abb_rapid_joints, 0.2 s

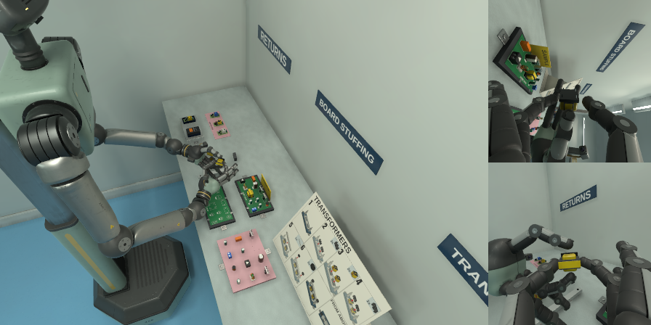R joints 4 23 -42 74 -3 42 108, 533 -22 154, 64 74 20, 76 -65 1, 28, tips 0 -24 145, 23 78 145, 0 22 146, -23 78 145. L joints -9 -4 0 82 -45 9 170, 537 -5 155, 73 -68 0, 5 6 100, 39, tips 0 29 145, 23 -100 131, 0 -28 146, -23 -100 131. Torso joints 908. Base. Camera 346 -901 1125, 22 64 -73, 94 -33 0
T_ROB_R: MoveAbsJ [4.4,22.9,-41.5,73.5,-3.0,41.7,108.3], vmax, fine, tool0;
T_ROB_R: g_MoveTo 28.1;
T_ROB_R: Set_thumb [0.0,-23.8,144.7];
T_ROB_R: Set_index [23.0,78.3,145.1];
T_ROB_R: Set_middle [0.0,22.0,146.4];
T_ROB_R: Set_ring [-23.0,78.3,145.1];
T_ROB_L: MoveAbsJ [-8.5,-3.9,0.5,82.1,-44.6,9.5,170.1], vmax, fine, tool0;
T_ROB_L: g_MoveTo 39.5;
T_ROB_L: Set_thumb [0.0,29.3,144.7];
T_ROB_L: Set_index [23.0,-100.0,131.5];
T_ROB_L: Set_middle [0.0,-27.9,146.4];
T_ROB_L: Set_ring [-23.0,-100.0,131.5];
Set_torso [908.2];
Set_base [0.0,0.0,0.0];

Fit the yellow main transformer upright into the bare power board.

T_ROB_R: MoveAbsJ [4.4,22.9,-41.5,73.6,-3.0,41.7,108.3], vmax, fine, tool0;
T_ROB_R: g_MoveTo 13.7;
T_ROB_R: Set_thumb [0.0,-15.4,142.1];
T_ROB_R: Set_index [23.0,78.2,145.2];
T_ROB_R: Set_middle [0.0,8.9,141.9];
T_ROB_R: Set_ring [-23.0,78.2,145.2];
T_ROB_L: MoveAbsJ [-8.9,-4.4,1.6,82.5,-45.7,9.1,169.6], vmax, fine, tool0;
T_ROB_L: Set_thumb [0.0,30.3,144.6];
T_ROB_L: Set_index [23.0,-104.0,127.5];
T_ROB_L: Set_middle [0.0,-27.4,146.4];
T_ROB_L: Set_ring [-23.0,-104.0,127.5];
Set_base [0.1,0.0,0.0];
